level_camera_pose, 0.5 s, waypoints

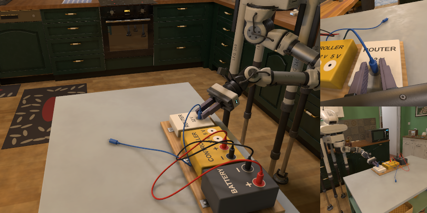R 143 479 805, -79 41 -46, -50 1 87, 22. Base. Camera 544, 0 49 87, 100 0 0
R536620451421541454450501587022 B500500500

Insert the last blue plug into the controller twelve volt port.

R538618452421541454450501587028
